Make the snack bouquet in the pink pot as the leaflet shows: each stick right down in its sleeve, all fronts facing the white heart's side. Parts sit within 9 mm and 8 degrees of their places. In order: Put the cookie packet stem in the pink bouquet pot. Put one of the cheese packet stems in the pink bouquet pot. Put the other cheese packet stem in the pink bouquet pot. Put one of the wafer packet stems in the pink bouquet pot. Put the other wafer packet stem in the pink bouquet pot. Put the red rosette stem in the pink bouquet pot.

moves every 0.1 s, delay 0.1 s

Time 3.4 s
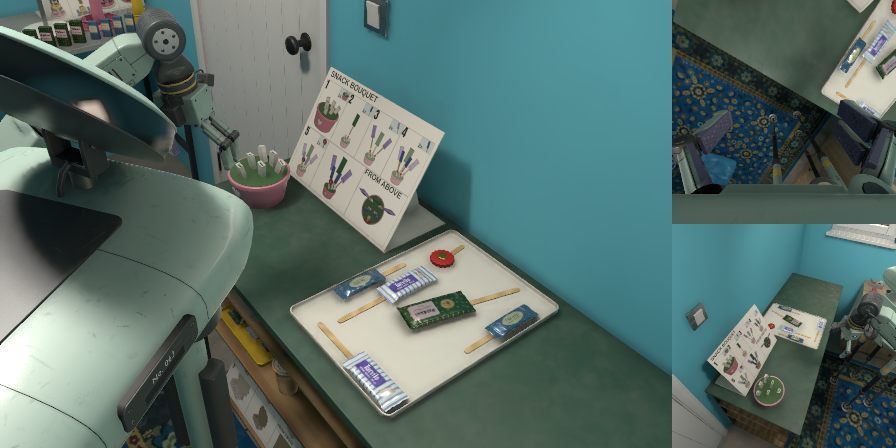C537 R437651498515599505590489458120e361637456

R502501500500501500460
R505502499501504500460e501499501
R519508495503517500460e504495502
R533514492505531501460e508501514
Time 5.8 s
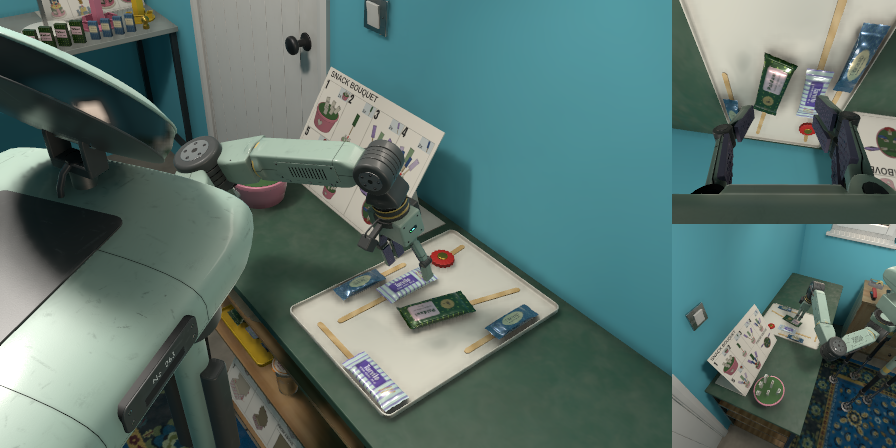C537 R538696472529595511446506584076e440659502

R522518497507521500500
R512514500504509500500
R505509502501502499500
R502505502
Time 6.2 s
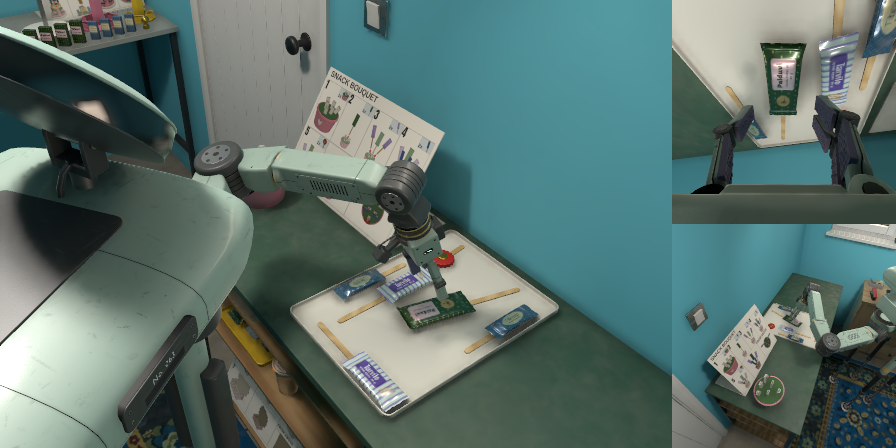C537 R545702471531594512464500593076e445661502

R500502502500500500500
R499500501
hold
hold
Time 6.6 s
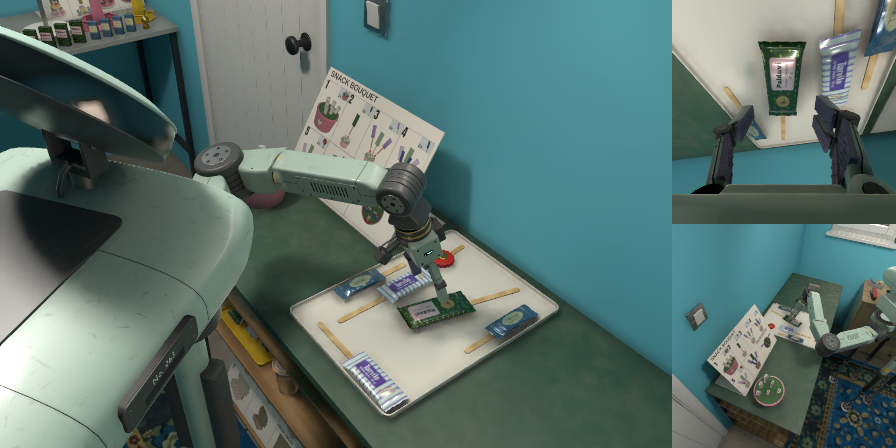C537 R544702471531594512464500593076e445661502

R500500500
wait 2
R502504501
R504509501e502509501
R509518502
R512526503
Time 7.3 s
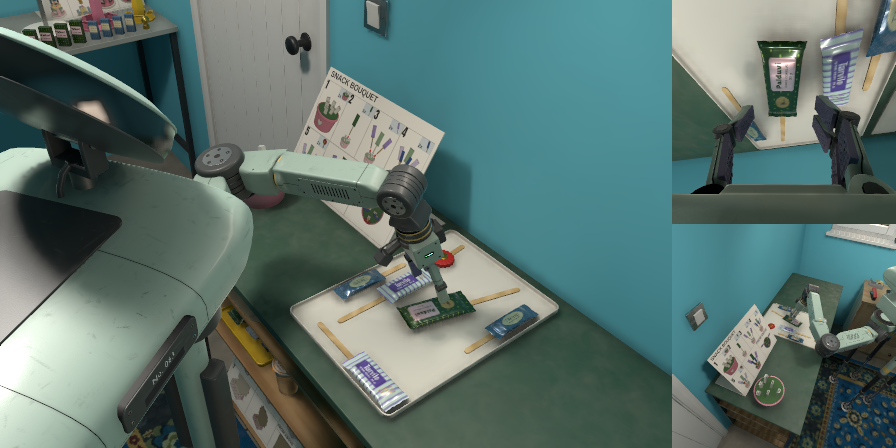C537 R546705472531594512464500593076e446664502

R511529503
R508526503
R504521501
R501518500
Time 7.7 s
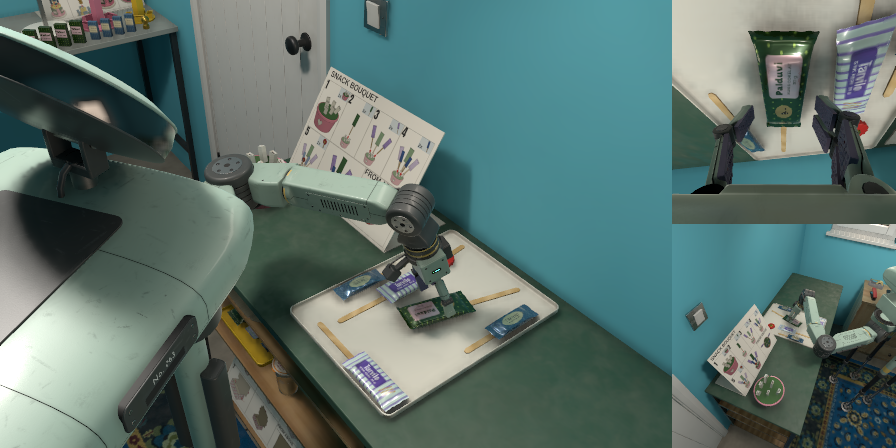C537 R550716473531594512464500593076e449669502

R500512500
R500506500
R500502500
hold
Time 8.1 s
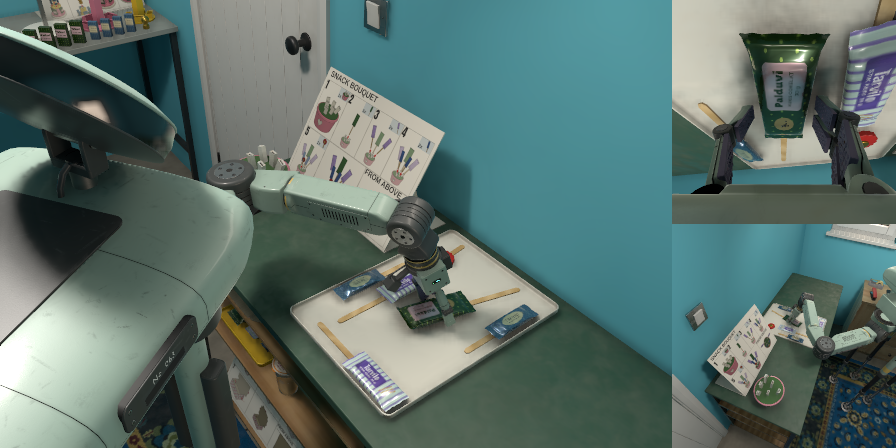C537 R550721473531594512464500593076e448671502

hold
R500500500499500500460
R500500500499500500460
R500500500500500500460
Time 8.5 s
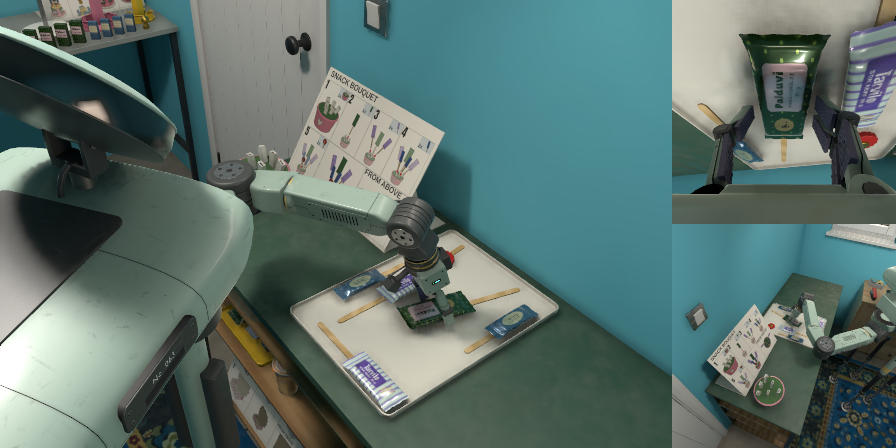C537 R550721473531594511464500593071e448671502

R500500500500500500460
R499500500500500500460
R500500500500500500490
R500500500500500500490
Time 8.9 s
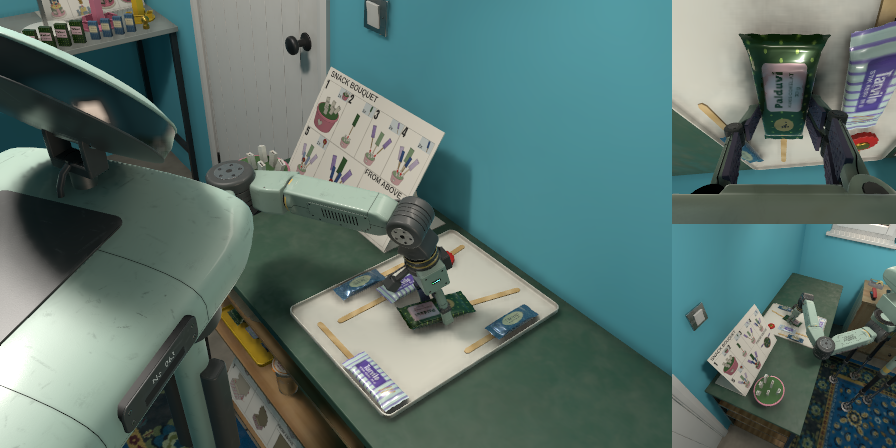C537 R550721473531594511464500593059e448671502

R500500500500500500490
hold
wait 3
R500495500
R499488500500499499500
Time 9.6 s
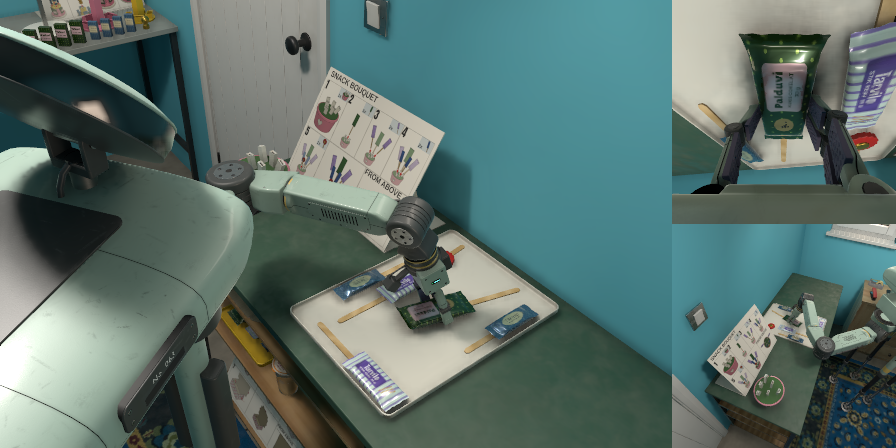C537 R550720473531594511464500593059e448671502

R494476501500497498500
R487465503500493496500e487488501
R476457506500487493500e474487502
R467457509499482490500e461489502
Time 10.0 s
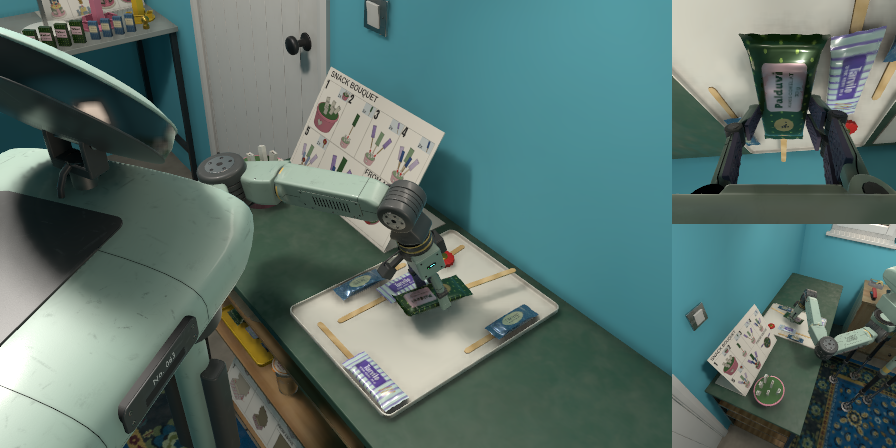C537 R544707474536592515454503589059e442666503

R462459512498479487500e453492500
R460462514496477486500e449499498
R460465517494476485500
R460466521493475484500
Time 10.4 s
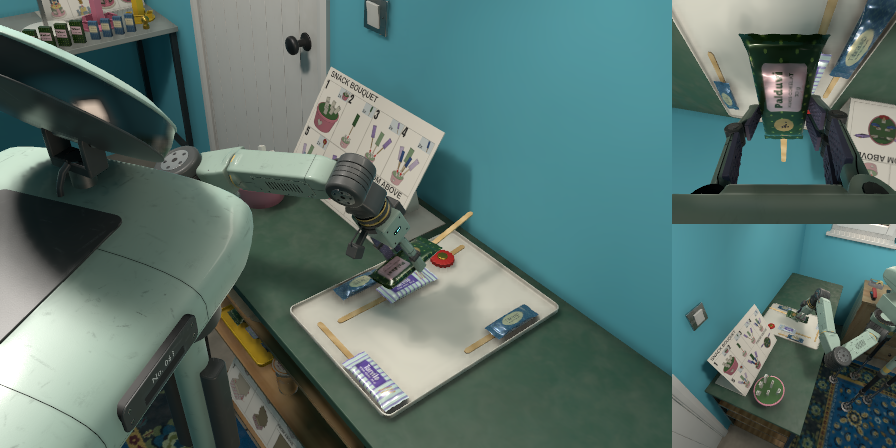C537 R528690480547585524430519569059e420665502

R461468525491474483500
R463471528489474483500
R464473532487474482500e459523485
R465474535486474482500
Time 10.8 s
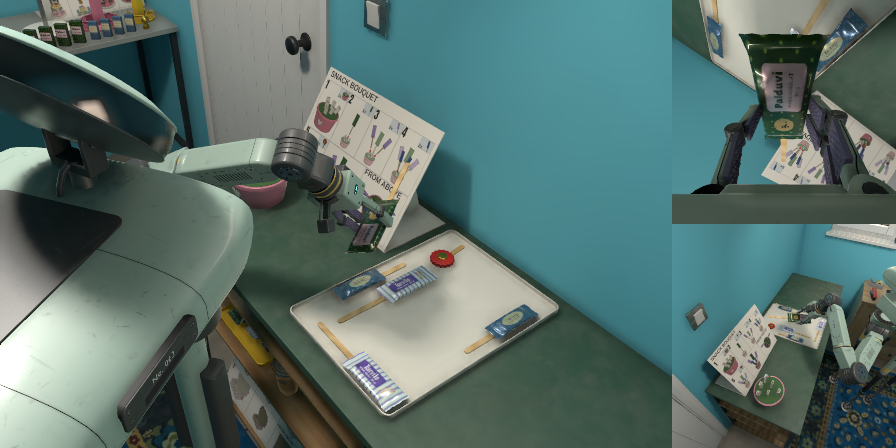C537 R512677492557576532419547534059e399671497

R466476540484473481500
R466476543482472480500
R468479545481473480500
R468480547480473479500
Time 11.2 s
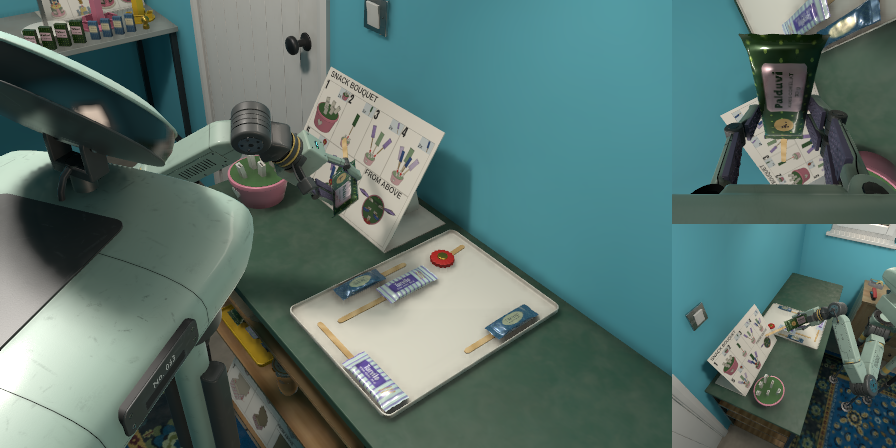C537 R497667510564568537432572486059e387681490

R469482549480473479500
R469483550479474479500e493517491
R471483551479474478500e497515494
R471484552478474478500e499510497
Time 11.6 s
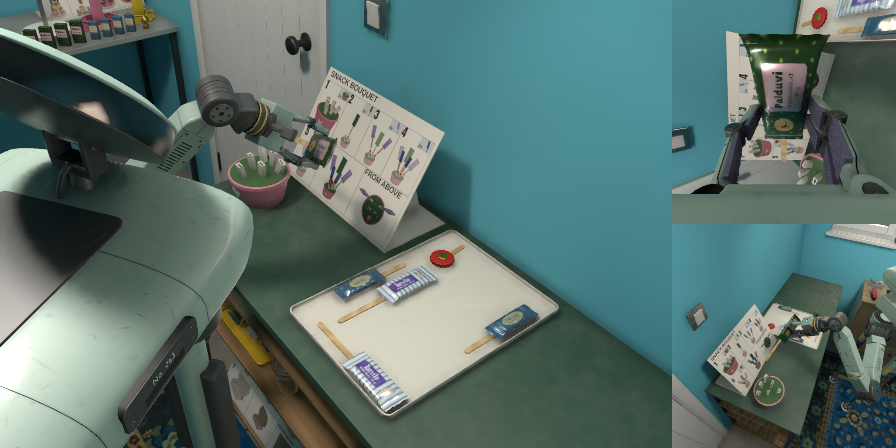C537 R484659532569559542471575441059e383688486

R471485553478475478500
R471484555478476477500
R472485556478477476500
R473485555478478477500
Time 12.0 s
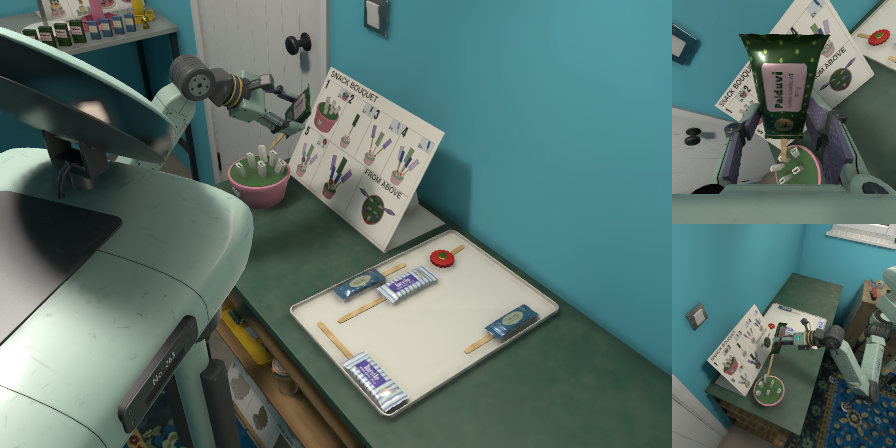C537 R472652556571552547518551416059e384689487

R473485555479478477500
R474485553479479477500
R478489546482483480500
R482494538486486484500
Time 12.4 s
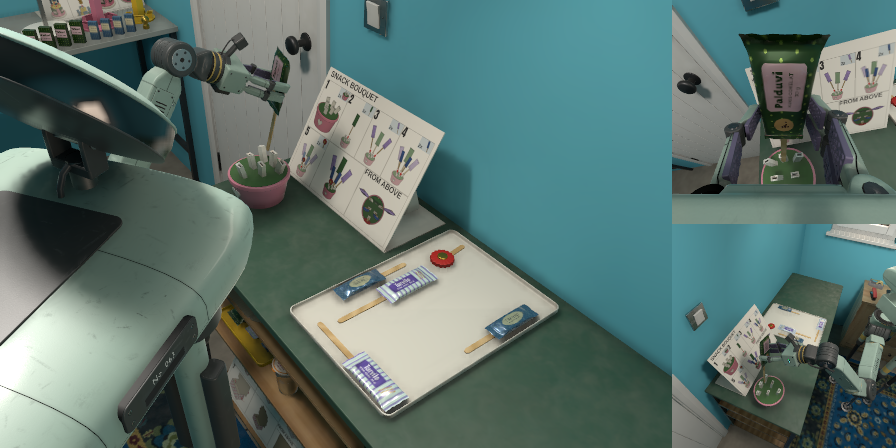C537 R461647578573545552554511416059e388685490

R489498522493491490500
R496501509498496496500
R500502502
R501502500
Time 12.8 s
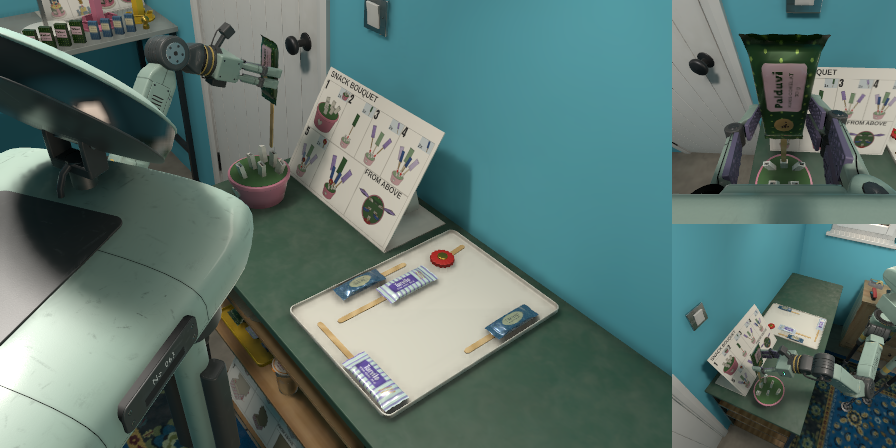C537 R458647584572542555561500421059e389685491

hold
hold
R500500499
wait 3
R502501501499500500500
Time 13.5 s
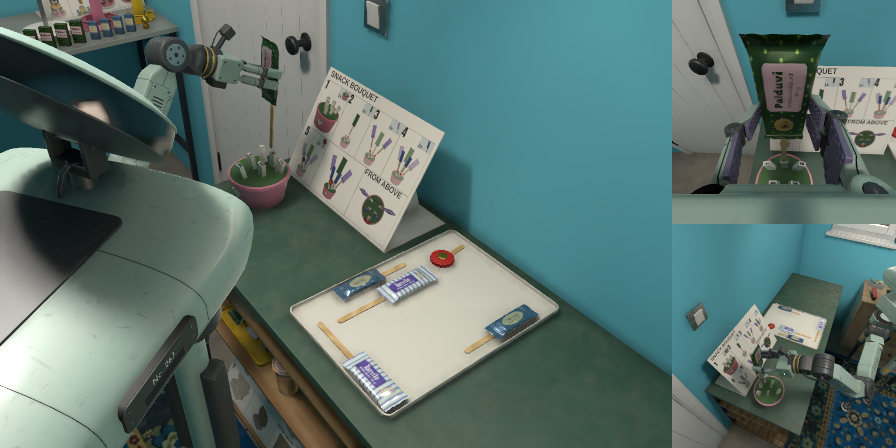C537 R459647584572542555561501421059e389685491

R503503502
R504504502499501500500
R504505502
R502504502
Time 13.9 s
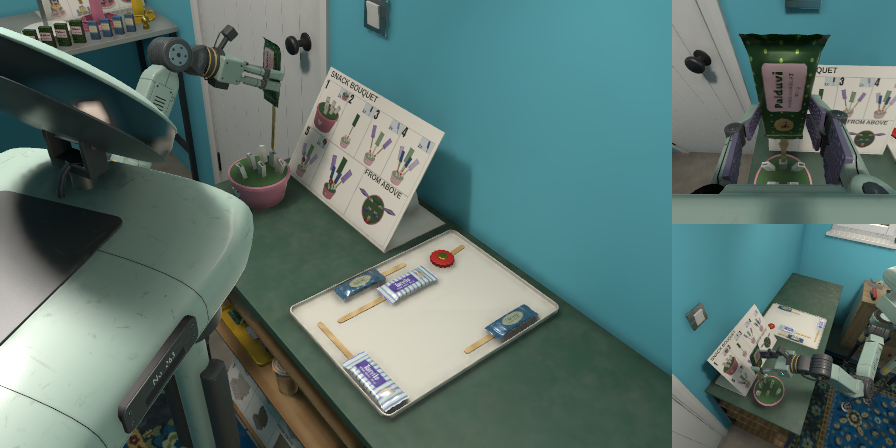C537 R460649585572543554560499420059e390685491

R501503501
R500506499
R499511498
R498515499
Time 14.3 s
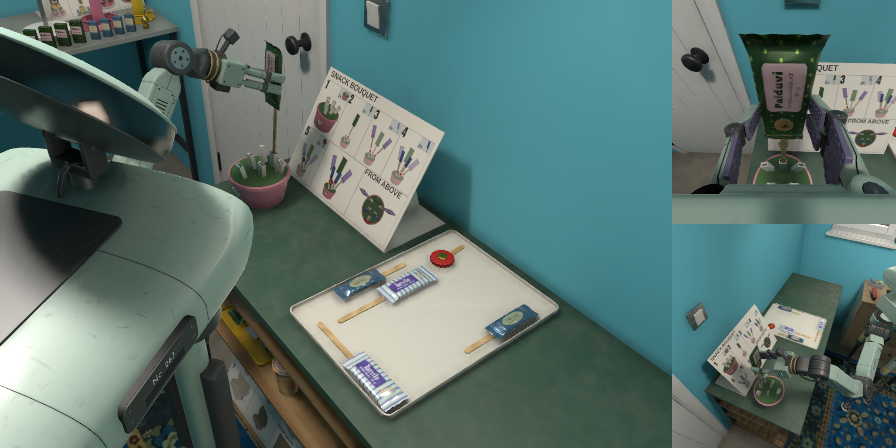C537 R460652585572543554560500420059e390687491

R498516500e501514497
R499515499
R500514499
R499510499
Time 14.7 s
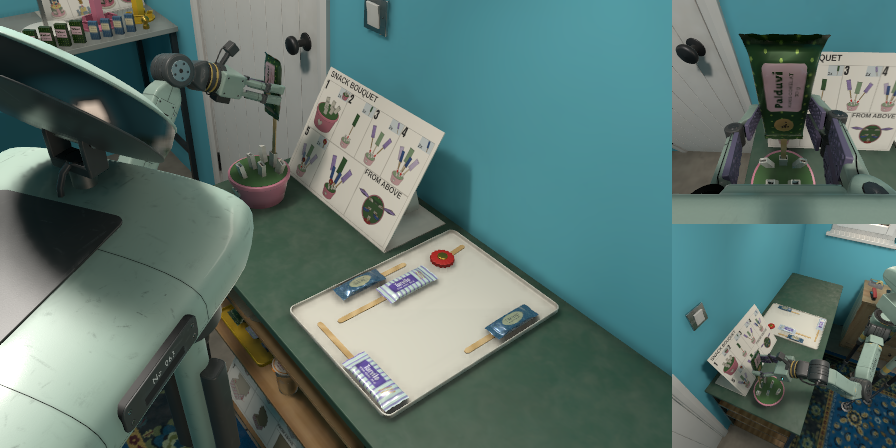C537 R459658584572543554560500420059e390693489

R500506499
R500506500
hold
hold
R501506501498500501517
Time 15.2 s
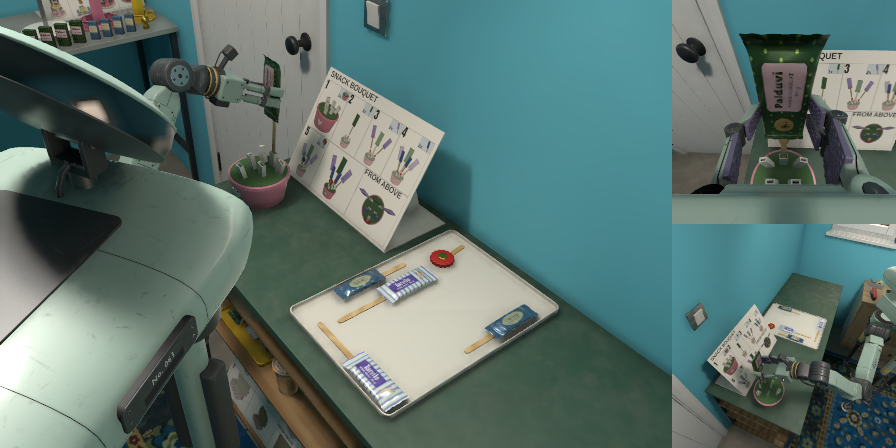C537 R459658584573541555560500420059e389694489

hold
hold
hold
hold
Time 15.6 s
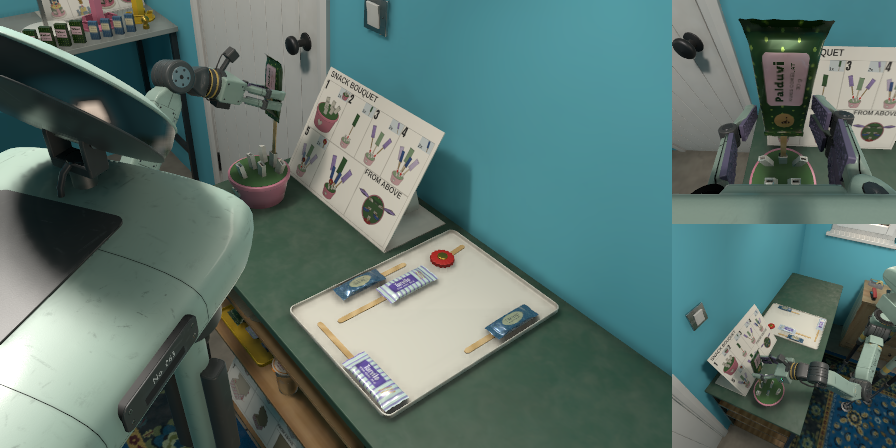C537 R459660584572543554560499420076e390694489

hold
R498499499
R495496496
R491493490
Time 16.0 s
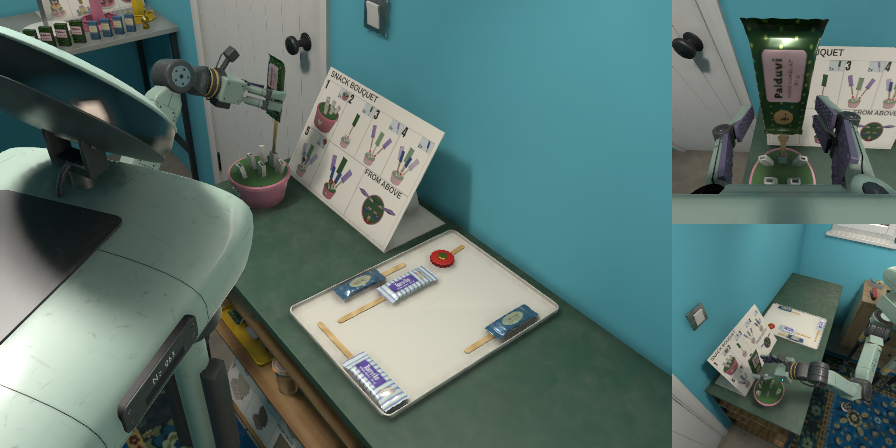C537 R459660584572543554560499420076e389694488

R488491482499500501500
R494494473496500504500
R507501464493500508500
R521510457491500512490
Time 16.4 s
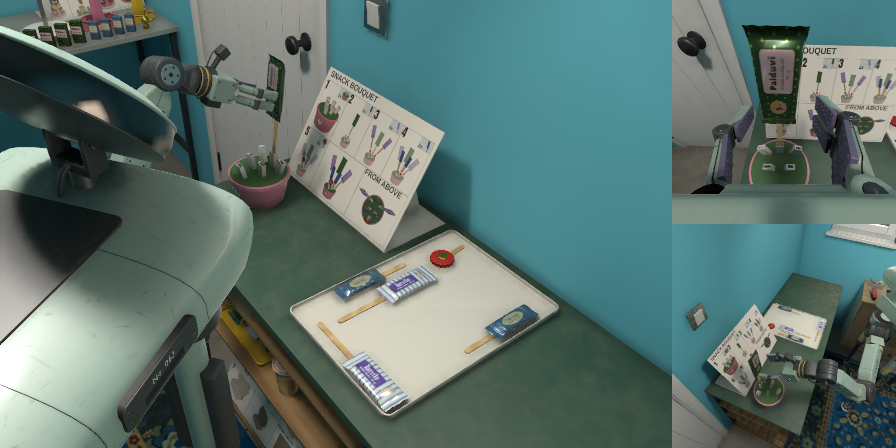C537 R456657575570548553560499420076e384692486

R531517453489500514500
R538520452487500516500e507483509
R541522455487500516500
R544523456487500516500
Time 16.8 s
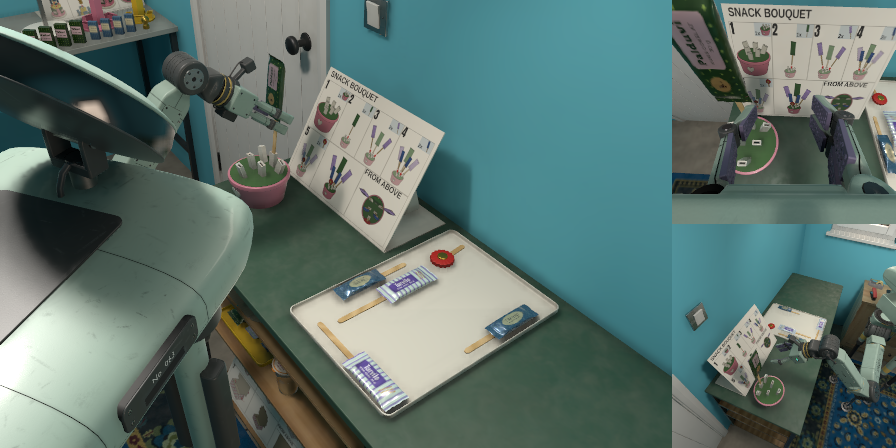C537 R469664555558569544561499421066e386686488

R545524457487500516500
R545523459488501515500e522466516
R546523459488501515500
R545523461488501515500
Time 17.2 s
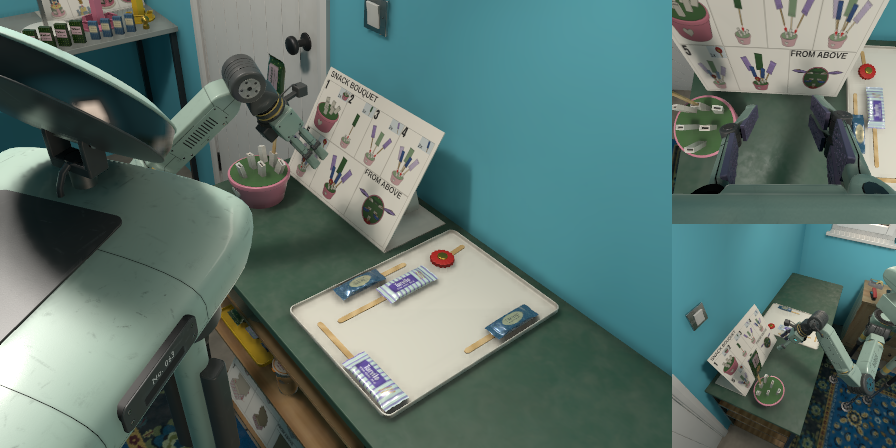C537 R488674537540586531561500421066e396673495

R547524461488502515500e534447511
R547524462488501515500e537445508
R545522462488501515500e550458508
R548524462488502514500e561475508
